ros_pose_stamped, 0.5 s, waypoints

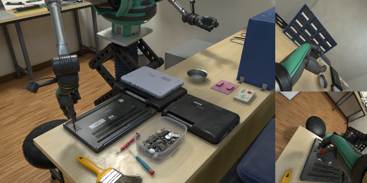R 204 -647 90, 24 4 -97, -91 36 -21, 10, tips 16 33 125, 24 59 125, 6 56 125, -10 43 56, -22 42 51. L 363 212 207, 37 -93 -2, -93 -36 -3, 42, tips 15 -18 124, 23 -75 126, 6 -75 125, -10 -40 66, -21 -39 60. Base. Camera 765 -1092 584, -47 72 -51, 84 54 -2
right_pose: {position: {x: 0.2037, y: -0.6466, z: 0.0896}, orientation: {x: -0.564, y: 0.817, z: -0.051, w: 0.110}}
right_gripper: {position: 0.0096}
right_thumb: {thumb_x: 0.0161, thumb_y: 0.0330, thumb_z: 0.1245}
right_index: {index_x: 0.0243, index_y: 0.0588, index_z: 0.1255}
right_middle: {middle_x: 0.0063, middle_y: 0.0563, middle_z: 0.1250}
right_ring: {ring_x: -0.0098, ring_y: 0.0435, ring_z: 0.0558}
right_little: {little_x: -0.0216, little_y: 0.0423, little_z: 0.0505}
left_pose: {position: {x: 0.3629, y: 0.2117, z: 0.2066}, orientation: {x: 0.584, y: -0.412, z: 0.585, w: 0.385}}
left_gripper: {position: 0.0418}
left_thumb: {thumb_x: 0.0145, thumb_y: -0.0181, thumb_z: 0.1245}
left_index: {index_x: 0.0232, index_y: -0.0748, index_z: 0.1256}
left_middle: {middle_x: 0.0059, middle_y: -0.0749, middle_z: 0.1254}
left_ring: {ring_x: -0.0102, ring_y: -0.0404, ring_z: 0.0661}
left_little: {little_x: -0.0214, little_y: -0.0388, little_z: 0.0596}
base: {forward: 0.0000, left: 0.0000, turn_left: 0.000}

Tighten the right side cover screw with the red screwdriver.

right_pose: {position: {x: 0.2042, y: -0.6460, z: 0.0871}, orientation: {x: -0.269, y: 0.956, z: -0.079, w: 0.089}}
right_gripper: {position: 0.0006}
right_thumb: {thumb_x: 0.0183, thumb_y: 0.0496, thumb_z: 0.1194}
right_index: {index_x: 0.0228, index_y: 0.0494, index_z: 0.1218}
right_middle: {middle_x: 0.0060, middle_y: 0.0520, middle_z: 0.1227}
right_ring: {ring_x: -0.0099, ring_y: 0.0436, ring_z: 0.0557}
right_little: {little_x: -0.0212, little_y: 0.0424, little_z: 0.0505}
left_pose: {position: {x: 0.3632, y: 0.2113, z: 0.2067}, orientation: {x: 0.584, y: -0.412, z: 0.584, w: 0.385}}
left_gripper: {position: 0.0420}
left_thumb: {thumb_x: 0.0146, thumb_y: -0.0182, thumb_z: 0.1245}
left_index: {index_x: 0.0232, index_y: -0.0749, index_z: 0.1255}
left_middle: {middle_x: 0.0059, middle_y: -0.0750, middle_z: 0.1254}
left_ring: {ring_x: -0.0102, ring_y: -0.0405, ring_z: 0.0656}
left_little: {little_x: -0.0211, little_y: -0.0388, little_z: 0.0596}
